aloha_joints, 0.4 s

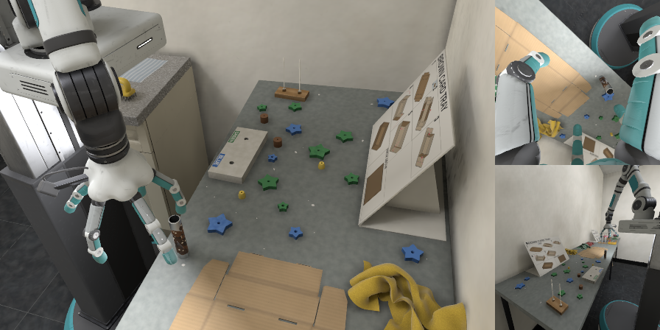R joints 35 23 128 0 29 -121, 393 -228 1057, 0 0 -100, 7 100 0, 139, tips 0 -77 147, 113 -36 129, 46 63 147, -46 63 147, -113 -36 129. Torso joints 867. Base. Camera 818 -552 1568, -40 66 -64, 88 46 -7
[0.603, 0.399, 2.240, 0.005, 0.501, -2.110, 0.88, 0.000, -0.077, 0.147, 0.113, -0.036, 0.129, 0.046, 0.063, 0.147, -0.046, 0.063, 0.147, -0.113, -0.036, 0.129, 0.867, 0.000, 0.000, 0.000]

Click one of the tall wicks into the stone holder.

[0.363, 0.329, 2.404, 0.003, 0.409, -1.766, 0.71, 0.000, -0.068, 0.147, 0.113, -0.036, 0.129, 0.036, 0.049, 0.147, -0.036, 0.049, 0.147, -0.113, -0.036, 0.129, 0.867, 0.000, 0.000, 0.000]
